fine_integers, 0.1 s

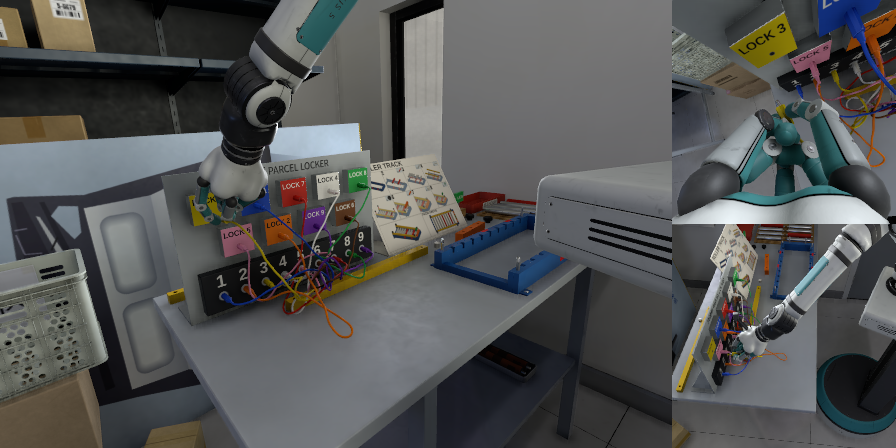R 506 554 247, 58 31 -75, -60 -46 -65, 26, tips 0 17 120, 12 0 145, -15 -21 74, 13 -15 96, -12 1 145. Base. Camera -130 504 386, 94 -23 -27, -26 -96 -7
50643,55400,24719,-22206,11437,-5273,2565,0,1672,12022,1152,32,14538,-1517,-2135,7389,1260,-1497,9633,-1159,61,14514,0,0,0

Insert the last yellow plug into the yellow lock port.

53162,55929,24292,-21377,13127,-6280,3219,0,2783,10110,-519,124,13552,-1329,-1903,8908,1201,-1680,9321,441,126,13575,3,8,3
